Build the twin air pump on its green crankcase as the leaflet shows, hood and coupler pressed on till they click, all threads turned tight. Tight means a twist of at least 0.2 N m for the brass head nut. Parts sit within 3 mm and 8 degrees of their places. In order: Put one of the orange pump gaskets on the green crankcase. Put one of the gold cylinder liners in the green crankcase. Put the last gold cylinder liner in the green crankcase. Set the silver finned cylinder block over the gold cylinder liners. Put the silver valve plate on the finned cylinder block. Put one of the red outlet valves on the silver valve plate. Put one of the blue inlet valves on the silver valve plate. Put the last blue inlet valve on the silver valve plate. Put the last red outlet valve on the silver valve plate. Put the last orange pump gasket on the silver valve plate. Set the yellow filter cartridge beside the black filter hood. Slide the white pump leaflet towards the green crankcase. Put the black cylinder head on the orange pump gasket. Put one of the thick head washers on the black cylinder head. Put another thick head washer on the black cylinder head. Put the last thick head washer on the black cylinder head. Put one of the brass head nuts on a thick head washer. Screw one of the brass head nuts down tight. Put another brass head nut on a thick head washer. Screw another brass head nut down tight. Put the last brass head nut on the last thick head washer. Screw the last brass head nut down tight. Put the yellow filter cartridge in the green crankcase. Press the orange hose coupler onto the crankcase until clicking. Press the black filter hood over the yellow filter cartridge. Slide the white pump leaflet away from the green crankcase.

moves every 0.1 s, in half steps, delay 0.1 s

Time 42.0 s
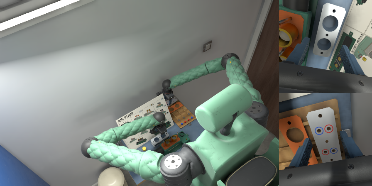C550 R526899555500600500446500584059e635779540 L504886468499600500445500583065e405795399

L498538499
L499522497
L499510497
hold
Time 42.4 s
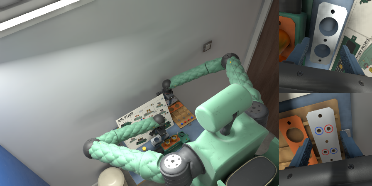C550 R526899555500600500446500584059e635779540 L504894469500600500446500584065e407798400

hold
hold
L499512497500502500500
L499528497
L501536496
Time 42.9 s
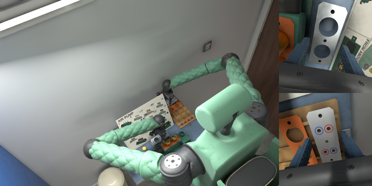C550 R526899555500600500446500584059e635779540 L504895469500600500446500584065e407799400

L499532497
L501532496
L499528497
L499514497
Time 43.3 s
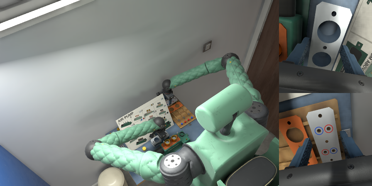C550 R526899555500600500446500584059e635779540 L504903469500600499447500585065e409803399

hold
hold
L499498497502500501491
hold
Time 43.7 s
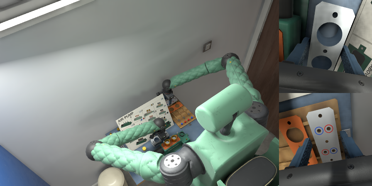C550 R526899555500600500446500584059e635779540 L504905469500600500447500585065e409804399

hold
L499498497500500500491
hold
hold
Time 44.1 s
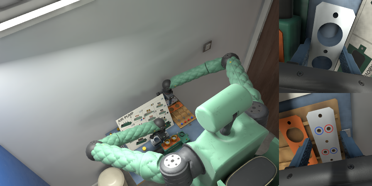C550 R526899555500600500446500584059e635779540 L504905469499600500447500585056e409805399

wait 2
L501484498
L501466498
L498448499e490470508
L499432497
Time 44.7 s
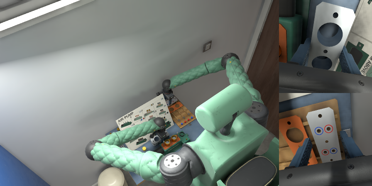C550 R526899555500600500446500584059e635779540 L504901469499600500447500585055e409803399

L502414497
L504400493
L512392489
L522394481e491454513
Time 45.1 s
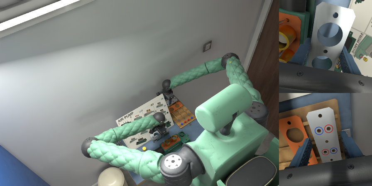C550 R526899555500600500446500584059e635779540 L505880468499600500447500585055e405793400

L538396472e495454521
L548402465
L561428456
L567462451
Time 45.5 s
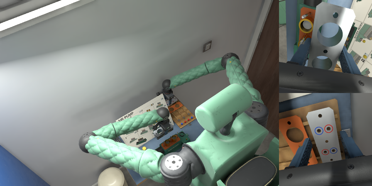C550 R526899555500600500446500584059e635779540 L512863463499600500447499584055e404786403

L558492457
L541512467
L519522482
L507520490
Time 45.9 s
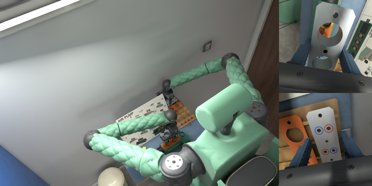C550 R526899555500600500446500584059e635779540 L523863455499600500447500585055e408789409

L501510496
L499500497
hold
hold
L499500497500498500500
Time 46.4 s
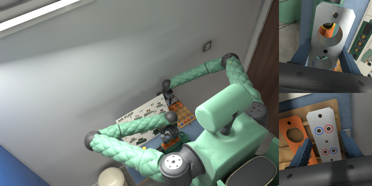C550 R526899555500600500446500584059e635779540 L523865455499600500447500585055e409792409

L501506496
L501508496e499504497
L499506497
L499504497
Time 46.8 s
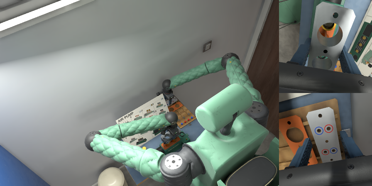C550 R526899555500600500446500584059e635779540 L524867455499600500446500584055e410793409

hold
hold
hold
L501512496
L501528496
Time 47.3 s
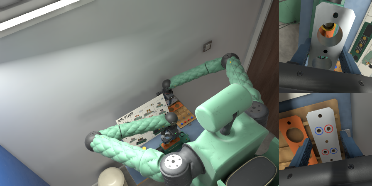C550 R526899555500600500446500584059e635779540 L524868455499600500446500584055e409793408

L499538497e503518495
L499536497e502516494
L501528496501498498500e502514494
L501518496
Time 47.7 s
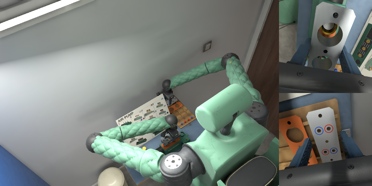C550 R526899555500600500446500584059e635779540 L523876455499600500446500584055e410797408

R501496496 L502510497
L502506497
hold
hold
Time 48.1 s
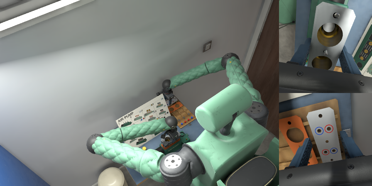C550 R526899555500600500446500584059e635779540 L524880455500600500446499584055e411799407

L501496496
hold
L501498496
L501518496
L501536496
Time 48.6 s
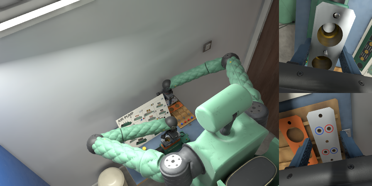C550 R526899555500600500446500584059e635779540 L524880455500600500446499584055e411799407

L501538496
L502528497500498500510
L502514497
hold
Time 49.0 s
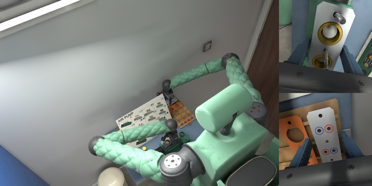C550 R526899555500600500446500584059e635779540 L524888455499600500446499584065e412803406

L499498497501500498500
hold
hold
hold
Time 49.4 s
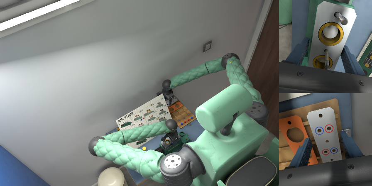C550 R526899555500600500446500584059e635779540 L524888455500600501446499584065e412804406

R499514497
R499528497
R501530496
R499520497
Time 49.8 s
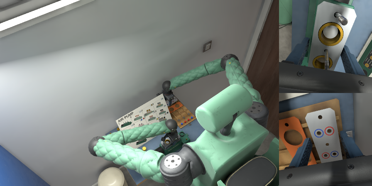C550 R526903555500600499446500584059e634781540 L524888455500600501446500584065e412804406

Re478506500
R499500497
hold
hold
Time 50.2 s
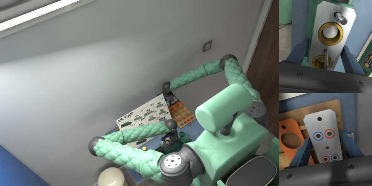C550 R526905555500600500446500584059e633782540 L524888455500600501446500584065e412804406

R501496498501500498495
hold
R499496497
R499496497502500501495
hold
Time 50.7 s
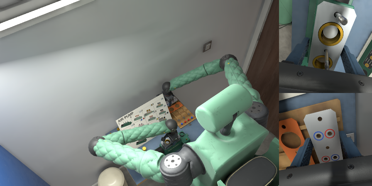C550 R526905555500600500446500584056e632782540 L524888455500600501446500584065e412804406

hold
hold
hold
R499482497 L499486497
R499466497 L499472497
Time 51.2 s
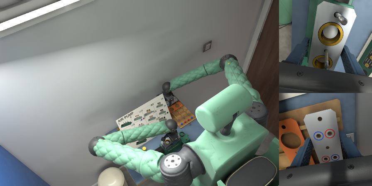C550 R526905555500600500446500584055e632781540 L524888455500600500446500584065e412804406

R499450497 L498454496
R501440496 L494444494500500500496e488464504
R499420497 L478428490499500502500
R499406497 L457422485498500503491
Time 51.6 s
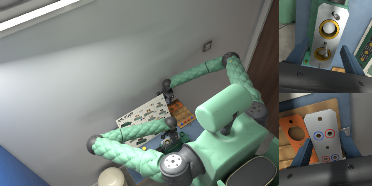C550 R526892555500600501446499584055e637775541 L522876454499600500446499584062e409796406

R499398497 L432436476497500505494
R499392494 L410456469496500507493
R504392491e515454503 L398476465494500508500e450448423
R514394483e521454502 L391488465493500510495e454452418
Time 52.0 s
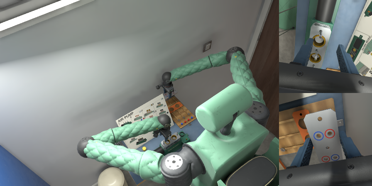C550 R526873555500600501446499584055e641767541 L507867450496600498446500584049e402788397

R536416464498500499500e537464496 L395496466494502508500e461458418
R557440447e552476491 L395502466494502508497e466462417
R570466431e561486488 L394508465493500510500
R571488423e555500486 L395514466493500510500
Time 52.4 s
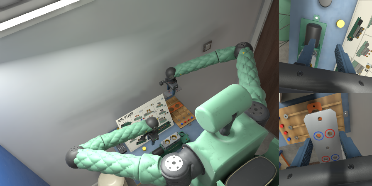C550 R535857547500600500447499584055e652758540 L484867443490599494446500584041e393778378

R556502413e538508490 L399520468494500508500
R538504405e521506495 L397526467496500509500
R513510395 L397534467496500509500
R492506393 L397534467494500508500
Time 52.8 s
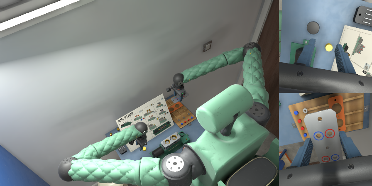C550 R545858528500600500446500584055e663758537 L463872436484598490446500584041e388774360

R474506396 L403534468494500508500
R466506397 L415530472494502508500e497492462
R464508396 L429526476496502507500e498490474
R464506399 L445518482498500506500
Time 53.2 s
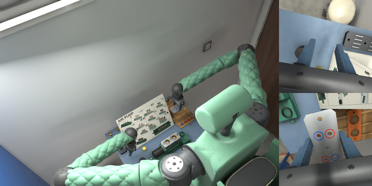C550 R539860506500600500447500585055e655761539 L443879430479597486447501585041e387772347

R467506403e422524512 L473508489
R466504400e414526510 L493500496
R465506397e406528507
R465508397e406532504
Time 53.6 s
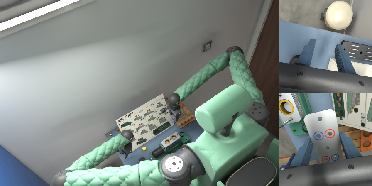C550 R532862486500600500447500585055e639766542 L438881428477596486447500585041e387771343

R464506399e402534499 L503496499
R466506400e402536495
R469504407e407534491
R472504416e416532489
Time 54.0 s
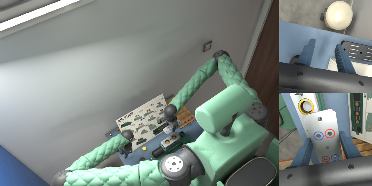C550 R523864462500600500446500584055e614774541 L437881428477596486447500585041e387771343

R478512432e431532488
R487520458
R496522478
R503520492
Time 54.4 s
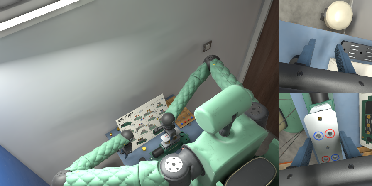C550 R519867452500600500447500584055e604779539 L438881428477596486447500585041e387771343

R503510499
hold
hold
hold
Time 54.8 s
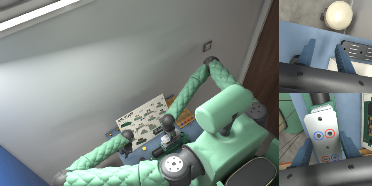C550 R519870452500600500446500584055e603781539 L438881428477596486447500585041e387771343

R503498499
hold
R506498502 L504496501
R506498502 L506496502
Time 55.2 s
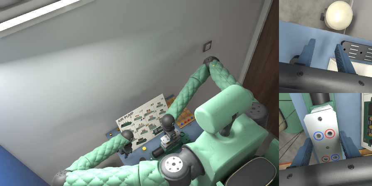C550 R519870452500600500446500584055e603782539 L438881428477596486447500585041e387771343

hold
hold
R503498499
hold
R503502499
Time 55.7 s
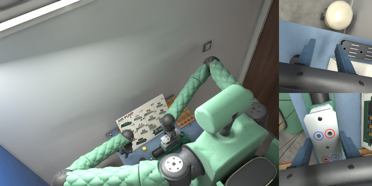C550 R519870452500600500446500584055e604782539 L438881428477596486447500585041e387771343

R504506498
R504508498
R503510499
R503506499
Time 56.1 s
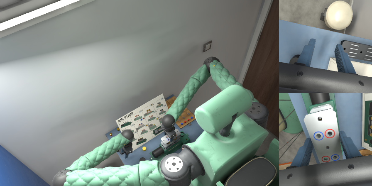C550 R519872452500600500446500584055e604783538 L438881428477596486447500585041e387771343

hold
hold
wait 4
R501514498
R501532498
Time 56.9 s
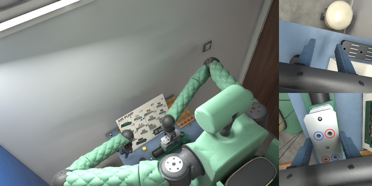C550 R519873452500600500446500584055e604783538 L438881428477596486447500585041e387771343

R504540498
R503534499e496516495
R503526499
R503516499500500500510
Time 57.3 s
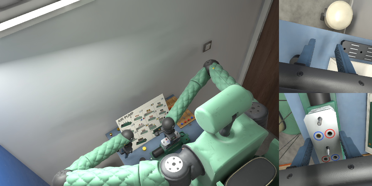C550 R519880452500600500446500584055e604788537 L438881428477596486447500585041e387771344

hold
hold
R503496499
hold
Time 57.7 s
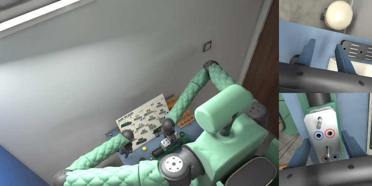C550 R519883452500600500446500584065e604789537 L438881428477596486447500585041e387771344

hold
R503488499
R504474501
R507454504502502501497
R512444511502502501495
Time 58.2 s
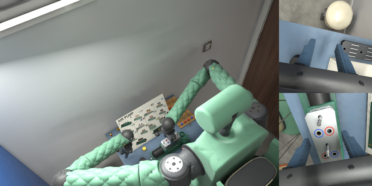C550 R519879453500600500446500584065e604788537 L438881428477596486447500585041e387771344

R529440532500506500500e547456517
R550446555500512500495e579448519
R565456572500518500500e607452516
R571466581500520500495e620460508
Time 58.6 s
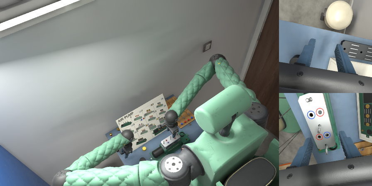C550 R526868461500600501452499588055e614779540 L438881428477596486447500585041e387771344

R571480584500520500500e623468500
R573492588500522500495e621472492
R570514583498522499500
R566532581500522500495
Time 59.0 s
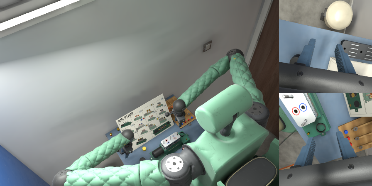C550 R541865479500600500466500594045e641771541 L438881428477596486447500585041e387771343

R562550576501520498500
R560566572501520498495e571514480
R556572567500520500500e554516481
R556574564502520501495e551516481
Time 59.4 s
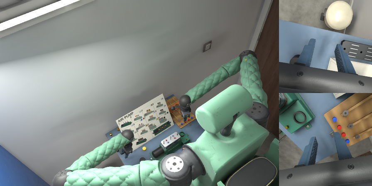C550 R553877495500600500481500598035e661773536 L438881428477596486447500585041e387771343

R552572562502518501500
R547566556500516500495
R538560540500512500500
R524548526502508501500
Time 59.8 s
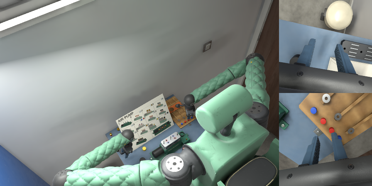C550 R564892508500600499494501600025e672776532 L438881428477596486447500585041e387771343

R511534512
R503522502501502498500
hold
hold
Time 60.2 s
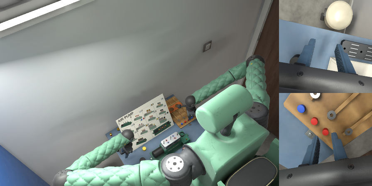C550 R566899510501600500496500600025e673780531 L438881428477596486447500585041e387771343

R500496500
hold
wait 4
R499498497
L501498498
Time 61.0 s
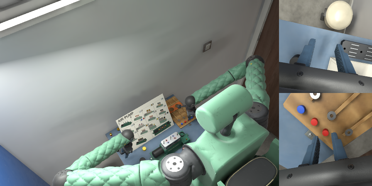C550 R566899510501600500496500600025e673780531 L438881428477596486447500585041e387771343

R501498498
hold
R501506498
R501520498e482510505
R501528498e479512505
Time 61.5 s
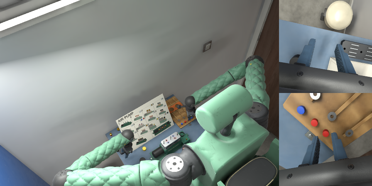C550 R566900510501600500496500600025e672780531 L438881428477596486447500585041e387771343

R500522500
R501518498
R502516497
R502512497
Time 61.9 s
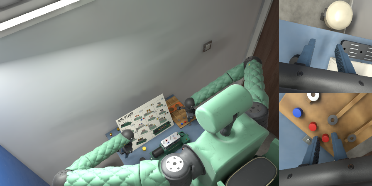C550 R565905510501600500496500600025e670783531 L438881428477596486447500585041e387771343

hold
hold
R501496498501500503496
hold
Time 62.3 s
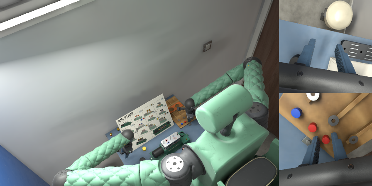C550 R565907510500600500496500600025e670784531 L438881428477596486447500585041e387771343

R501498498500500500496
R501498498500500500496
R501498498500500500496
R503498499500500500496
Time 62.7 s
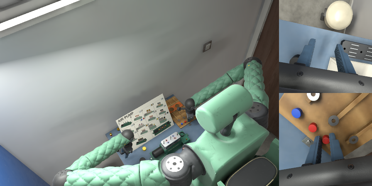C550 R565907510500600500496500600016e670784531 L438881428477596486447500585041e387771343

R501498498500500500496
R501498498500500500496
hold
R501498498500500500496
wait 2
R501482498
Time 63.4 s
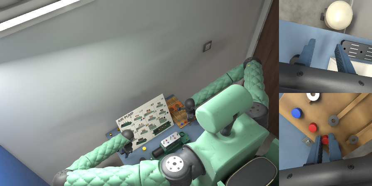C550 R565907510500600500496500600014e670784531 L438881428477596486447500585041e387771343

R501468498
R495454489
R490450479e490482508
R478442461e477482513
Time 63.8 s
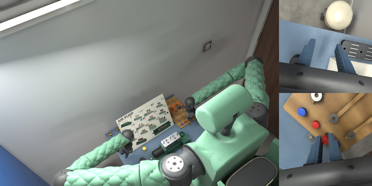C550 R565900509500600500496500600014e671781531 L438881428477596486447500585041e387771343

R468434447
R462428438
R460424434
R461426433e449488519
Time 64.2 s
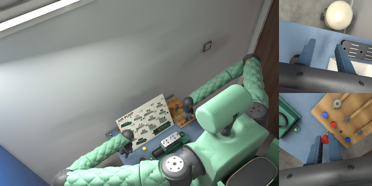C550 R558886498500600500496500600014e667778533 L438881428477596486447500585041e387771343

R460428430e441488520
R457432428e431490521
R455438424
R451446422
